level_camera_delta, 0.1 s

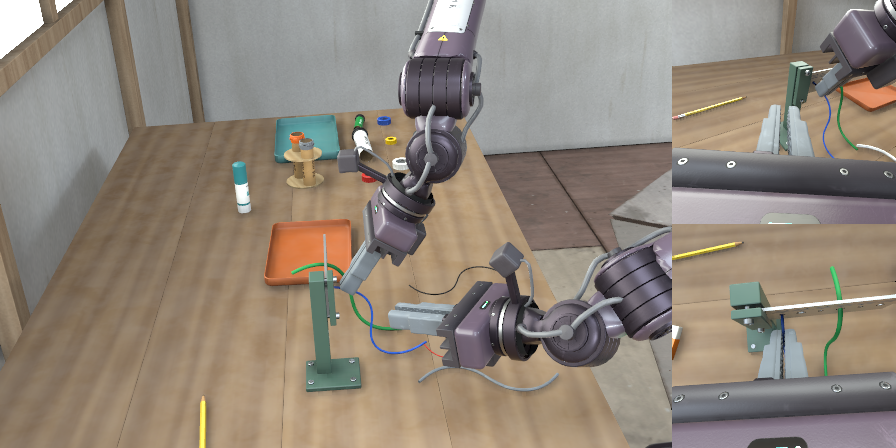R -16 554 943, -54 84 -1, -1 0 100, 2. L 44 535 825, -84 17 51, 52 0 85, 7. Camera 674, -3 44 90, 100 6 0

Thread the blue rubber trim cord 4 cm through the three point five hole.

R495500500500500500502 L500500500500500500501
